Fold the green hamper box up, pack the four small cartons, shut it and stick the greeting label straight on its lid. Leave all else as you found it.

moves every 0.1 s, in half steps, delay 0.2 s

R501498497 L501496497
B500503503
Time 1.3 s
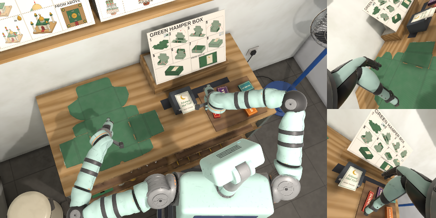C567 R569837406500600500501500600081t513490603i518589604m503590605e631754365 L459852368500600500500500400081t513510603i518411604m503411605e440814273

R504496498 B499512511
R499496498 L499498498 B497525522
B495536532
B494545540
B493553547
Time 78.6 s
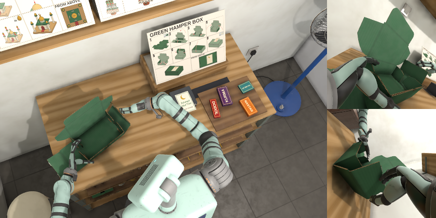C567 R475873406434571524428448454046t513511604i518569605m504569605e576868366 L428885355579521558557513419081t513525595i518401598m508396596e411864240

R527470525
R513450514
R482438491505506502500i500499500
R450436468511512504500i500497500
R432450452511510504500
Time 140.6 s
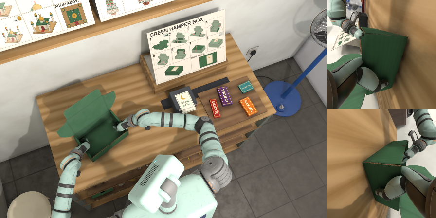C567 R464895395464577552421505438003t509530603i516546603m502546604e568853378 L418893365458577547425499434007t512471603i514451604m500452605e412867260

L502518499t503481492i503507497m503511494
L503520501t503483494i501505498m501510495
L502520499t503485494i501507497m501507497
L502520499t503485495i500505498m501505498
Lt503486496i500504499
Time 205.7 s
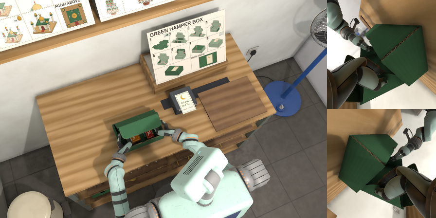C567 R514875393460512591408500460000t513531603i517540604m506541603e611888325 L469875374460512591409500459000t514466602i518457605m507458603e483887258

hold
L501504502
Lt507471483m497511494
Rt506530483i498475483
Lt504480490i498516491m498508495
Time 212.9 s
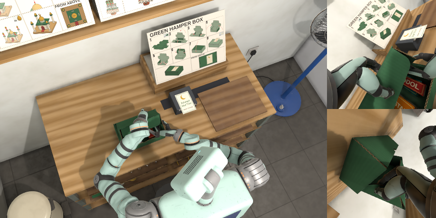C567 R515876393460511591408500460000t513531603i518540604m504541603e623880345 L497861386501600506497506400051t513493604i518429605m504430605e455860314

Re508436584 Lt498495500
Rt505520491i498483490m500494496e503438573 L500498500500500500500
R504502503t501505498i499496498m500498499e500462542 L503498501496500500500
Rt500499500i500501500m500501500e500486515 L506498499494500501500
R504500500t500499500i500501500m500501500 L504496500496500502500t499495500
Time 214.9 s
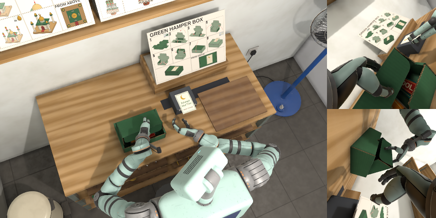C567 R541874393467531589410463479038t513514604i518564606m504564605e650865349 L500870379501593536498536407050t513491604i517427606m504430605e455872295

R519496507482516528500e490532445 L505520487511500499500t500496500i500501500
R519496507481516526500e488526450 L504516485t500492500i500503500m500503500
R519496507481516526500e483528450 L508512479494500501500
R518496509481518526500e479528450 L508508474481500502500m500506499
R518494509481516526500 L506510480474500501500t499496499
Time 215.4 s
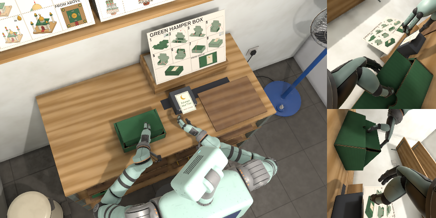C567 R546874395470540587421438502038t513514604i518564606m504564605e648874335 L501876376502589546497546411052t514490605i517425606m504427605e455875283

R518494509482516528500 L506512489470500501500t499506500i501503500m500501500
R516496510482516528500 L507516490467500500500
R517496512481516526500 L505516491471500500500
R517496512481516526500 L502512495485502500500
R518496509481516526500 L501508497m500502500
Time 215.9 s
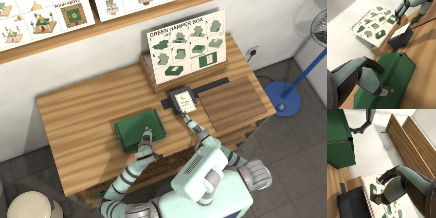C567 R551874399472549583442423525038t513514604i518564606m504564605e642880322 L503880371501598521497521402049t512490605i518429606m503428605e458876288

R521494501481516526500 Lm500503500
R527494492481516526500e481508458 L501492497
R533496487481516526500e486504451 L501468497
R532496483484514523500e486502451 L494452501498504501500m500501500
R519496489491510513500e491500471 L472462511496516502500m500499500
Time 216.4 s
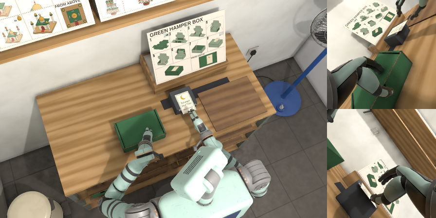C567 R558874399470556577468418548038t513514604i518564606m504564605e635884311 L503880370501599517496517402049t512492605i518430606m503430605e459876290

Re494500492 L451476518496528502500m500499500
L443482520494534501500
L440482519494534501500
L442482518496534502500
L445482519496534502500
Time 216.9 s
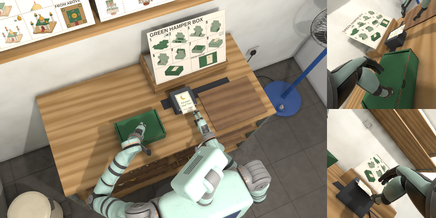C567 R561873398470559575478419554038t513514604i518564606m504564605e633884304 L491872375503599512472512405049t512492605i518430606m503429605e446865294

L445482519494532501500
L446484516495532503500e481470516
L455490512497532504500
L464494508497534504500
L465494505495534504500
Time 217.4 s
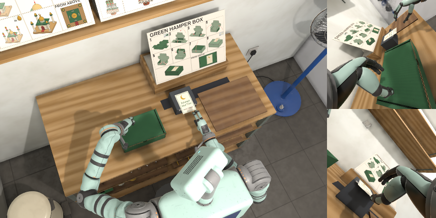C567 R561873398470559575478419554038t513514604i518564606m504564605e633884304 L477869380504600507445508417049t512492605i518430606m503429605e439857295

L465494505495532504500
L467494504496532506500
L467494504496534506500
L467494504497534504500
L471496505497528504500
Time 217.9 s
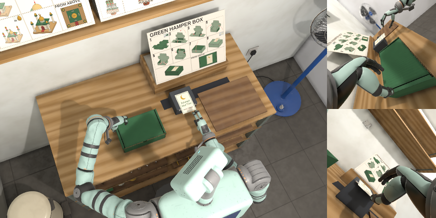C567 R561873398470559575478419554038t513514604i518564606m504564605e633884304 L467868381502600502421502439049t512492605i518430606m503429605e437850300

L483496501497516504500
hold
hold
L504496498
hold
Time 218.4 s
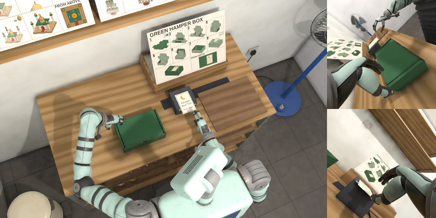C567 R561873398470559575478419554038t513514604i518564606m504564605e633884304 L462868382500600500412500453049t512492605i518430606m503429605e436845305

L502498499
L502500499
hold
hold
R496518511504500503500t500502500i500497499m500499500
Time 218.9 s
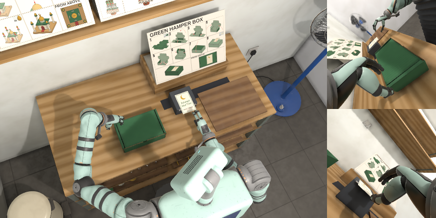C567 R561873398470559575478419554038t513514604i518564606m504564605e633884304 L462868382500600499412500453049t512492605i518430606m503429605e436845305

R489538525508500503500t500506500i500494499m500495500
R483538539508500503500i500494500e458514509
R480526547506498504500t500505500m500496500e468512535
R484512545505500502500t500504500i500496500m500496500e484508547
R487504535503500501500t500504500i500495500m500496500
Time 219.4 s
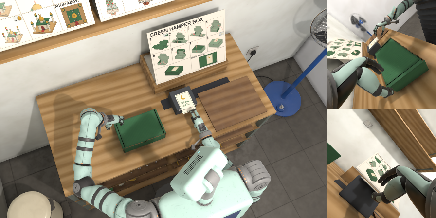C567 R558881404468554578479416550028t513519604i518559605m504560605e627886304 L462868382500600500412500453049t512492605i518430606m503429605e436845305

R495498518t500504500i500495500m500496500
Rt500504500i500495500m500495500
Rt500504500i500495500m500496500
Rt500504500i500495500m500495500
Rt500504500i500495500m500495500
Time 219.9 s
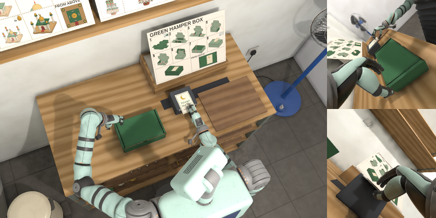C567 R555882411468553579480415549016t513524604i518552605m504554605e624887312 L462868382500600500412500453049t512492605i518430606m503429605e436845305

Rt500504500i500494500m500495500
R502498499t500505500i500494500m500495500
Rt499505500i500495500m499495500
Rt499505500i500498499m499495500
Rt500503499i500496499m500500499
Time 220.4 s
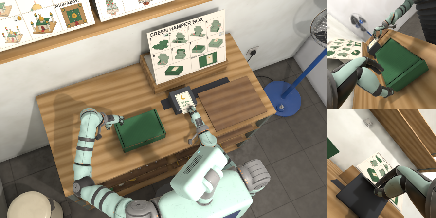C567 R555882411468553579480415549004t513530605i518545606m504547605e624887312 L462868382500600499412500453049t512492605i518430606m503429605e436845305

Rt501508497i499492497m500499498
Rt502512495i499489496m501497498
Rt501512495i498488495
hold
Ri499488495m500496498
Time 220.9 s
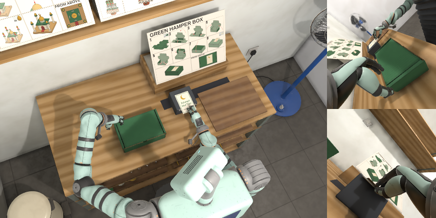C567 R555882411468552579480415548000t513533604i518544606m504545605e624887311 L462868382500600499412500453049t512492605i518430606m503429605e436845305

R502498499
R504488498
R502476495
R503456488
R508440479
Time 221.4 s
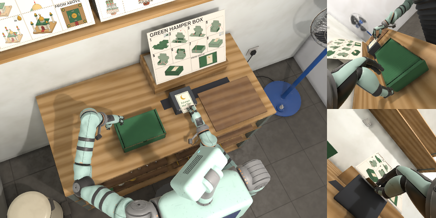C567 R555880411468553579480415549000t514533604i519543606m504544604e625887312 L462868382500600499412500453049t512492605i518430606m503429605e436845305

R509432481
R508432483e524490533
R507432486e519490535
R507436486e510494531
R504460489
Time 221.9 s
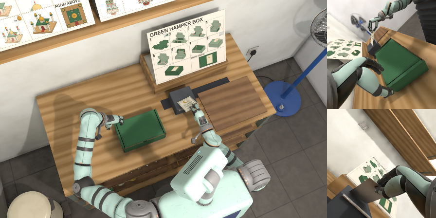C567 R557864407468553579480415549000t513534603i519541605m504544604e632885318 L462868382500600500412500453049t512492605i518430606m503429605e436845305

R502484495
hold
Rt502510497
R496498500
R458500500
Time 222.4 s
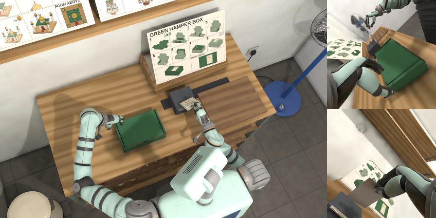C567 R557857405468553579480415549000t513534603i519541605m504544604e633884322 L462868382500600499412500453049t512492605i518430606m503429605e436845305

R419500496
R405500480e413516512
R407500462e432508516
R414500447e450500525
R419500445e456496534
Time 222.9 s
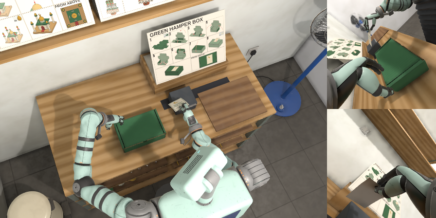C567 R540858403468553579480415549000t513534604i519541605m504544604e619887324 L462868382500600499412499453049t512492605i518430606m503429605e436845305

R416502453498500501500e448494540
R411502460t503510496e430494526
R411502464e422494503
R416500466e426492493
R429498471e438490500
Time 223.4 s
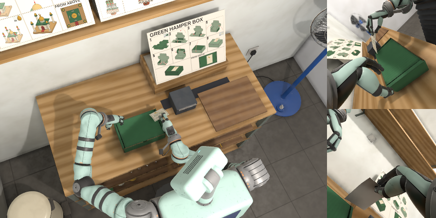C567 R515859390469553579481415549000t513534604i519541605m504544604e603887331 L462868382500600499412499453049t512492605i518430606m503429605e436845305

R440498475e451486518
R445500477e457482531
R450498479e460480532
R472496487e476486520
R493496494
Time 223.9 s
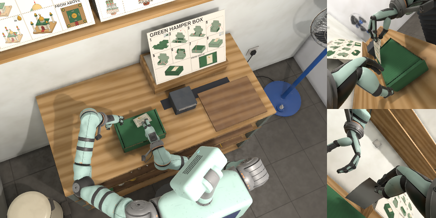C567 R496859383468553579480415549000t513534604i519541605m504544604e586883333 L462868382500600499412500453049t512492605i518430606m503429605e436845305

hold
hold
hold
hold
R502506499496510511500e487496500 Lt500499500
R501512497493520519500e476492496 Lt501491499i499506499m500503499
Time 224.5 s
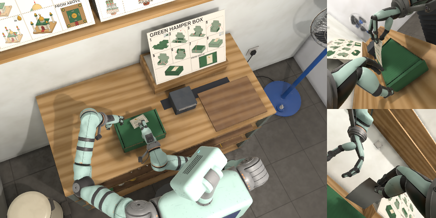C567 R493859382468553579480415549000t513534604i519541605m504544604e583882336 L462868382500600499412500453049t512492605i518430606m503429605e436845305

R501514497495514513500e483494501 Lt500498500i500502500m500502500
R503514496e497496508 L508498503t501492500i500505500m500504500
R508520488e507500510 L540502519t500502500i500499500m500501500
R512528479e511502508 L575508533502502499500
R514536478e512502508 L590520537
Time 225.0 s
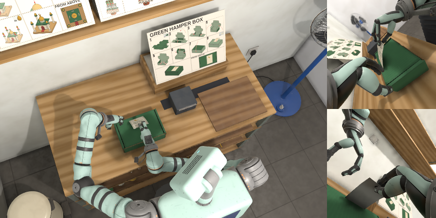C567 R493863381471553580493416553000t513534604i519541605m504544604e580881336 L462868382500600499412500453042t513487604i518433605m503432605e436845305

R512540479t504510496i497490495e511500508 L591528535
R509540481e509500509 L580528529
R506536484e504500509 L563528521
R505520491i500492497e501498506 L536526510
Re499498503 L512522501
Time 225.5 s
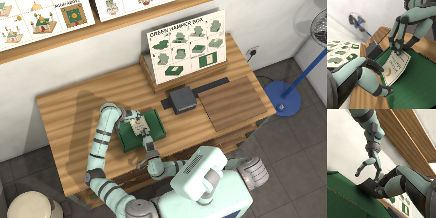C567 R496874376470553580493416553000t513534604i517541605m504544604e584881338 L484875392500600500411500454044t513489604i518432605m503432605e447851316

R502498499 L503514496
L501506497
R502498499 L502506499m500500501
hold
hold
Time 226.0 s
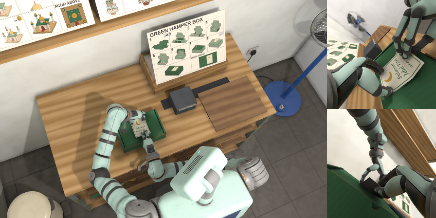C567 R496877375470553580493416553000t514534604i517542605m504544604e585881339 L488880393500600500411500454044t512489604i518432605m503432604e451853317

hold
Rt501505498i500495498m500499499 Lm500499501
Rt499500500i500500501m500499500 Lt501499501
Rt500499500i500501500m500501500
Rt500498500i500502500m500502500 Lm500498502
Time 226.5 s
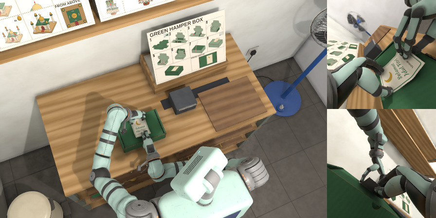C567 R496877375470553579493416553000t514533604i517542605m504544604e585881339 L488880394500600501411501454044t512490604i518433605m503433605e451854317

Rt500498500i500503500m500503500 Lt501499500
Rt501498500i500507501m500503500
Rt500491500i500516500m500509501
Rt500486500i500518500m500511501 Lt501498500m500497501
Rt500485500m500510501
